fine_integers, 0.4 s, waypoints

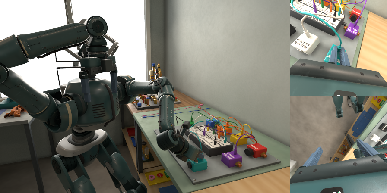R 300 -189 367, 0 0 -100, 0 100 0, 110. L 560 71 72, 35 73 -59, 90 -43 1, 10. Base. Camera 750 -601 519, -54 80 -27, 83 55 -3
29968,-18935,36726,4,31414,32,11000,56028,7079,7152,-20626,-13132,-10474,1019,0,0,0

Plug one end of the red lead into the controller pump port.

29932,-18882,36665,5,31416,35,11000,56013,7057,7145,-20584,-13114,-10538,2519,-20,4,0
